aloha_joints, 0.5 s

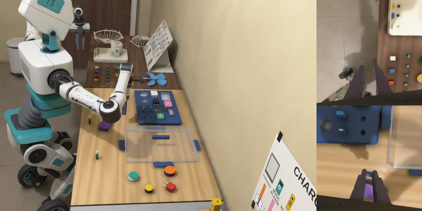R joints 89 76 -74 126 -81 102 85, 345 -321 87, 0 0 -100, -55 -83 0, 17. L joints 136 72 -119 104 -73 102 102, 400 400 161, 1 0 -100, 95 -31 0, 26. Torso joints 212. Base. Camera -403 -1572 1091, 52 66 -55, 82 -56 10
[2.375, 1.248, -2.070, 1.807, -1.281, 1.776, 1.785, 0.20, 1.553, 1.320, -1.297, 2.193, -1.419, 1.782, 1.477, 0.13, 0.212, 0.000, 0.000, 0.000]

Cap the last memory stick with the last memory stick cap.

[2.377, 1.248, -2.070, 1.806, -1.280, 1.778, 1.785, 0.20, 1.577, 1.057, -1.287, 1.853, -1.482, 1.847, 1.315, 0.06, 0.211, 0.000, 0.000, 0.000]
